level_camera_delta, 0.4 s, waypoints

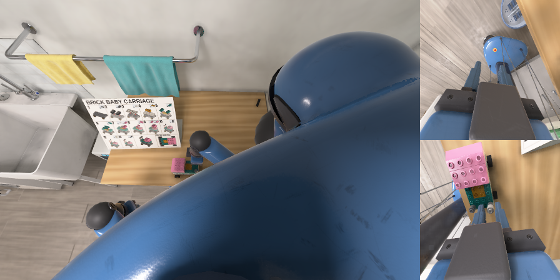R -68 705 212, -15 99 0, 3 1 100, 24. L -329 735 -21, 0 100 0, 78 0 62, 40. Base. Head -38 66. Camera 825, 0 91 41, 100 0 0

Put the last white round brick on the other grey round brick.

R515475497500517500507 B500500500
